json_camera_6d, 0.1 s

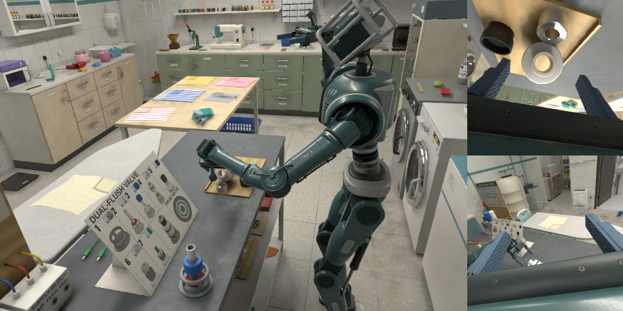R 227 -512 1487, -95 25 -21, -30 -45 84, 110. L -58 59 1420, 19 39 90, -97 -7 24, 96. Base. Camera 817, -6 -89 -46
{"right": {"position": [0.227, -0.512, 1.487], "rotation": [-0.113, -0.858, -0.502, -0.304, -0.451, 0.839], "gripper": 0.110}, "left": {"position": [-0.058, 0.059, 1.420], "rotation": [-0.151, 0.918, -0.367, -0.970, -0.066, 0.236], "gripper": 0.096}, "base": [0.000, 0.000, 0.000]}

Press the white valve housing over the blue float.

{"right": {"position": [0.227, -0.512, 1.487], "rotation": [-0.114, -0.858, -0.502, -0.304, -0.451, 0.839], "gripper": 0.110}, "left": {"position": [-0.052, 0.063, 1.438], "rotation": [-0.152, 0.918, -0.367, -0.969, -0.066, 0.237], "gripper": 0.096}, "base": [0.000, 0.000, 0.000]}
